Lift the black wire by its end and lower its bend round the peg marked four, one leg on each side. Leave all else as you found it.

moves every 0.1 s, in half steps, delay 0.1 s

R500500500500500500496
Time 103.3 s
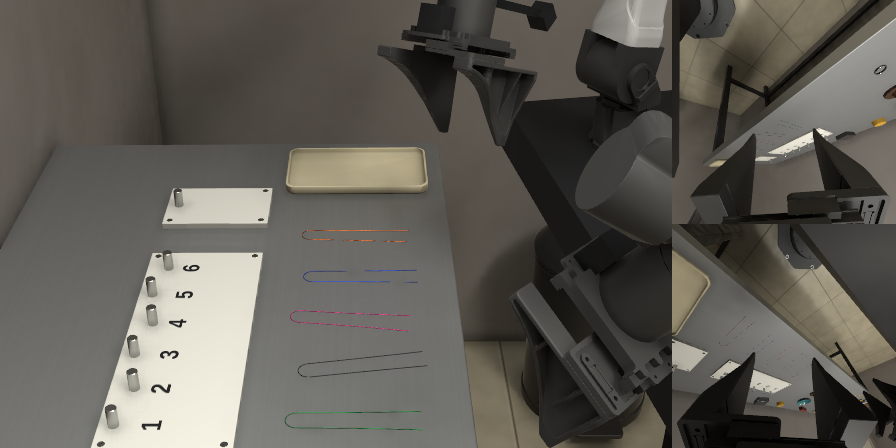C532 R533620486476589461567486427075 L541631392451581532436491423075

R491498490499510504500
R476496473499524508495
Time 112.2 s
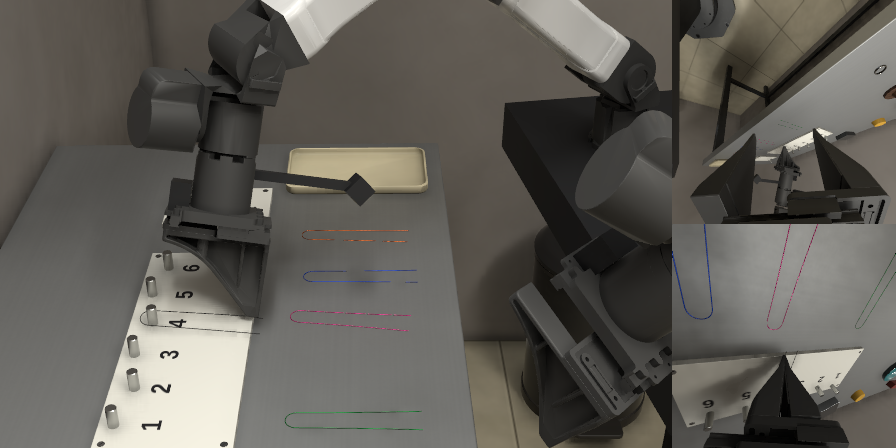C532 R477650451478589459512461409000 L541631392451581532436491423075

hold
hold
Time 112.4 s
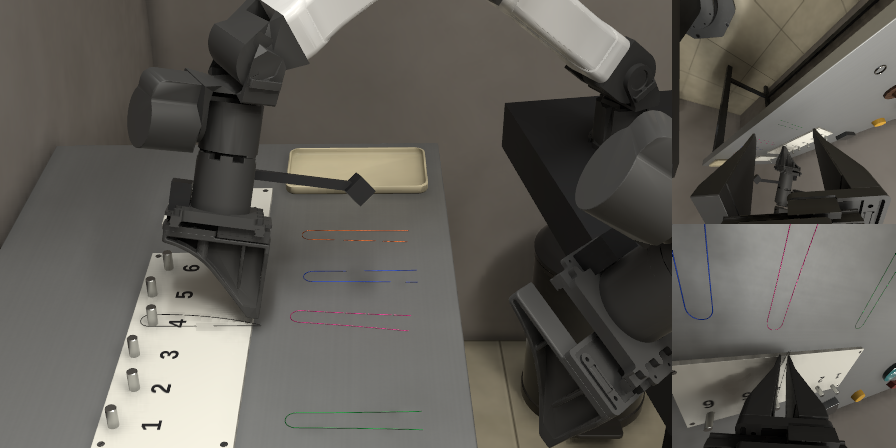C532 R477650451478589459512461409006 L541631392451581532436491423075

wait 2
R498488499505508504500
R497464497510512513540
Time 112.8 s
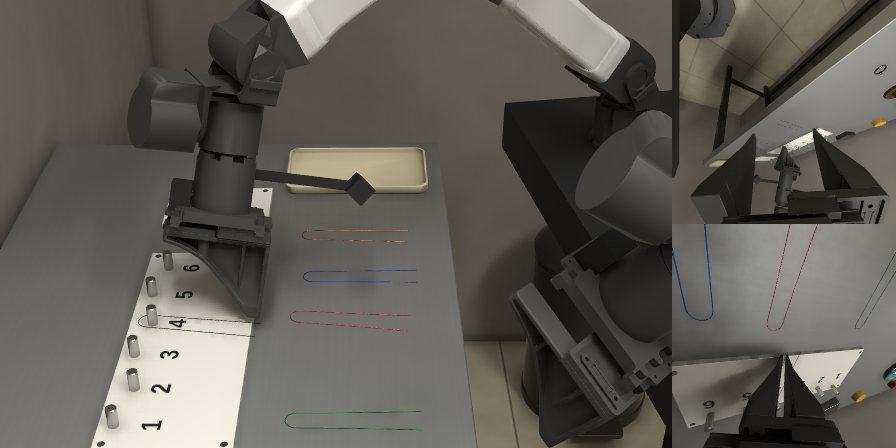C532 R478650451479589459512461409004 L541631392451581532436491423075

R505448504517516517540
R515432517523520518536
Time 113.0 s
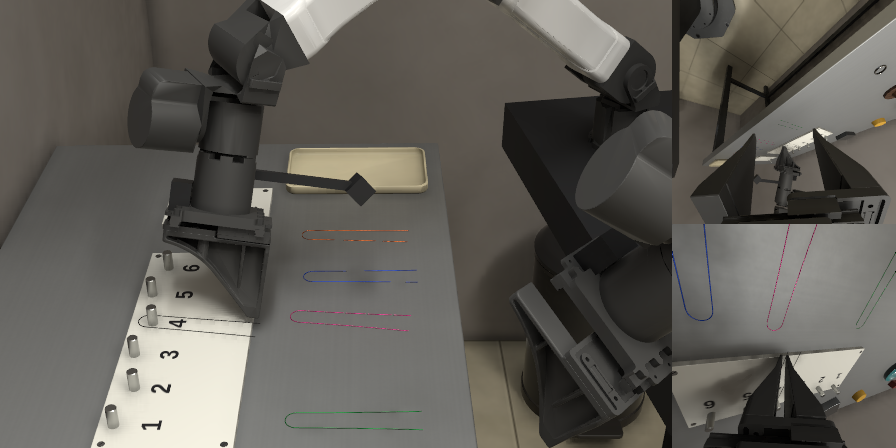C532 R478650451478589460511461408014 L541631392451581532436491423075

R526416532527522519500
R534400539523524522500
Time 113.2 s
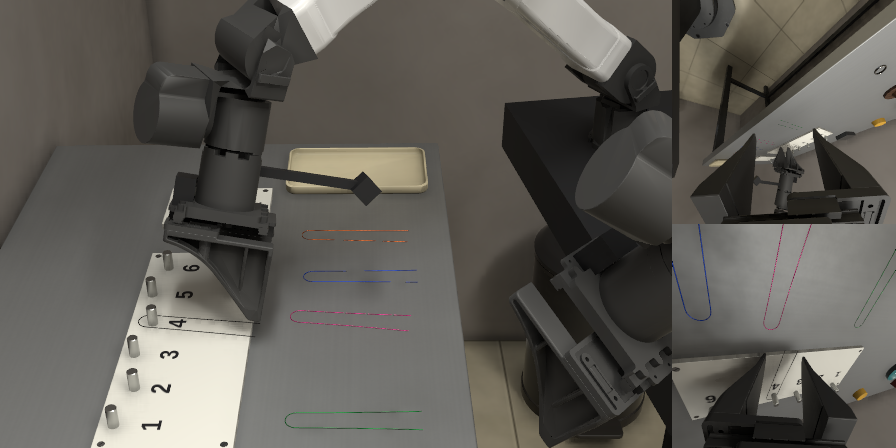C532 R479648451474590464510465407050 L541631392451581532436491423075

R549392550521524523500
R561396559519522523500
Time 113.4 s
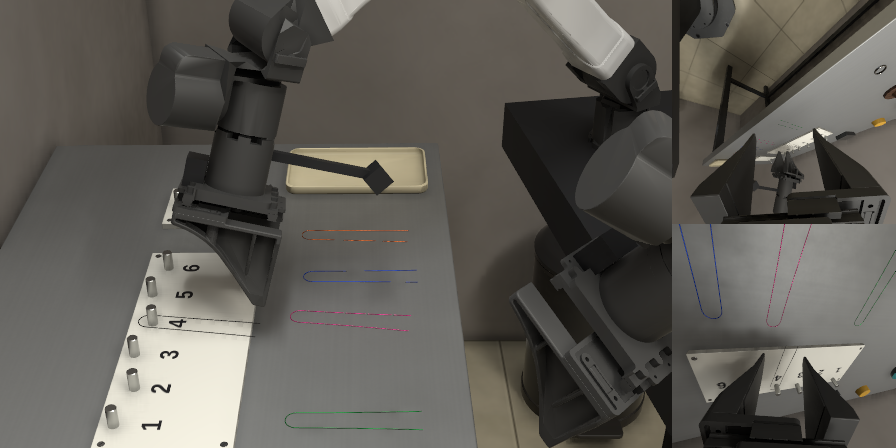C532 R480642452469590469508470405050 L541631392451581532436491423075

R559410556516522526500
R552428549513520527500
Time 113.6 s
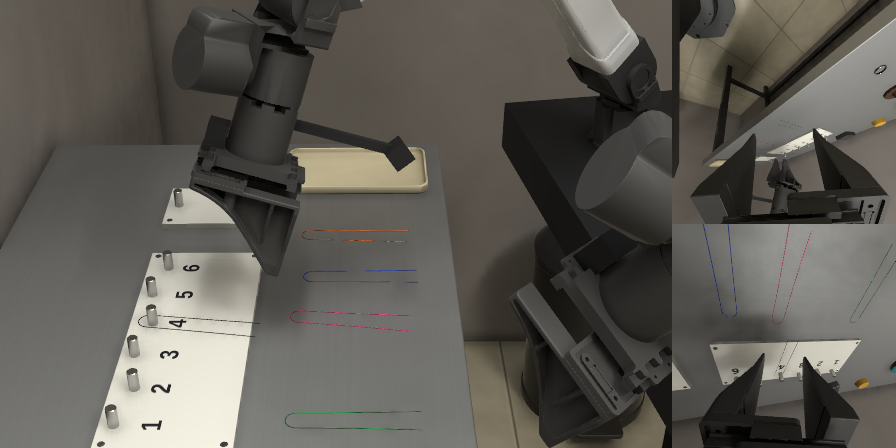C532 R484635455463589474505474403050 L541631392451581532436491423075

R543450532510516523500
R528468516504512521500
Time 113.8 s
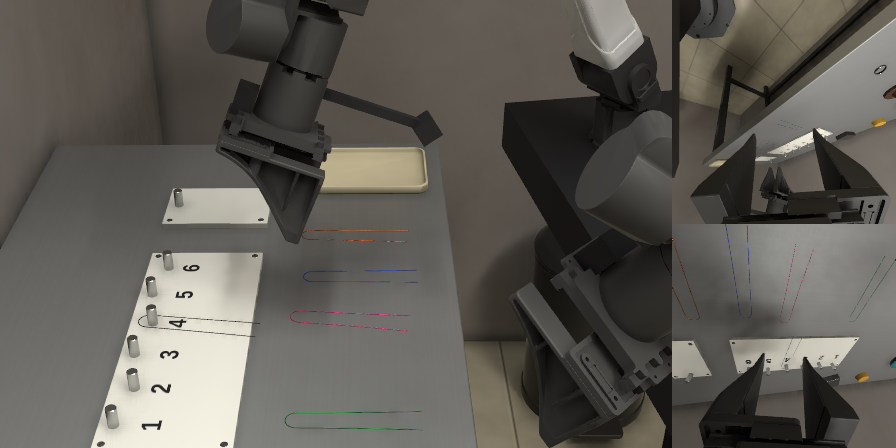C532 R489629460458588479503478402050 L541631392451581532436491423075

R514478503
hold
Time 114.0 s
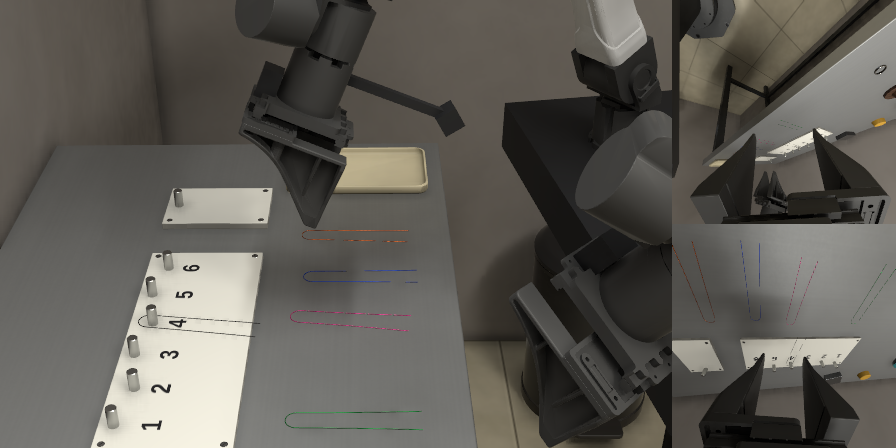C532 R493627462455587482502481402050 L541631392451581532436491423075

hold
hold
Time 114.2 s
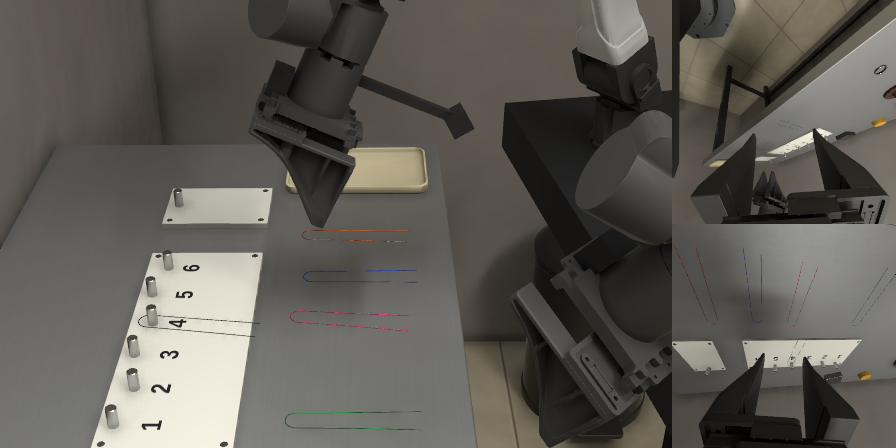C532 R494628462454587483501482402050 L541631392451581532436491423075

hold
hold
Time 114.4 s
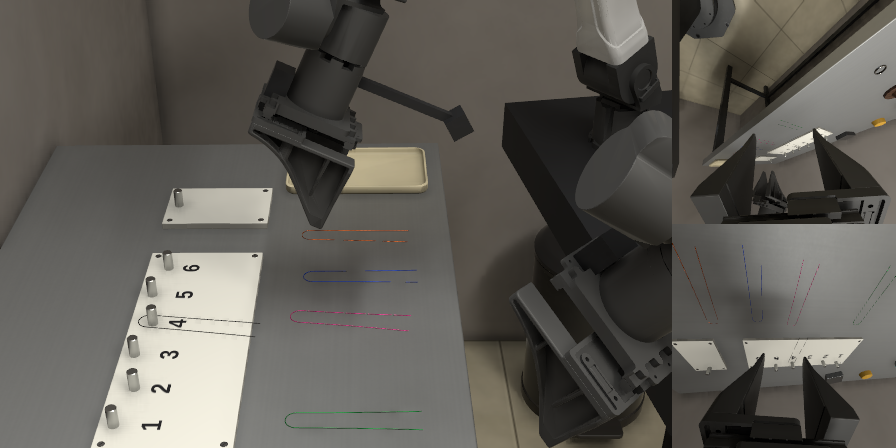C532 R494628462453587483501482402050 L541631392451581532436491423075

hold
hold
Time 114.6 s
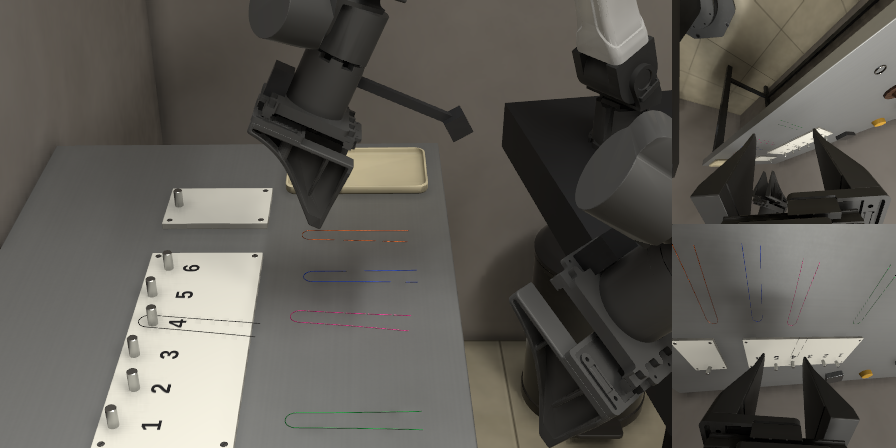C532 R494627462453586483501482402050 L541631392451581532436491423075

hold
hold
